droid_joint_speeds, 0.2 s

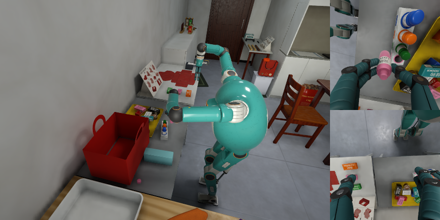R joints 110 106 -62 129 124 -103 -37, 298 -321 391, 0 -1 -100, 0 100 -1, 126, tips 0 -75 146, 12 74 147, -12 74 147. L joints 94 38 -77 100 -96 75 96, 446 -13 142, 4 -17 -99, 97 25 -1, 22, tips 0 19 145, 12 -20 146, -12 -20 147. Torso joints 458. Base. Camera 254 1112 986, 18 -80 -57, -97 -24 3

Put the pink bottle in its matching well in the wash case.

[0.00, 0.00, 0.00, 0.00, 0.00, 0.00, 0.00, 0.00, 0.000, 0.000, 0.000, 0.000, 0.000, 0.000, 0.000, 0.000, 0.000, 0.02, -0.39, 0.02, -0.99, 0.15, -0.03, -0.90, 0.95, 0.000, 0.000, 0.000, 0.000, 0.000, 0.000, 0.000, 0.000, 0.000, 0.000, 0.000, 0.000, 0.00]
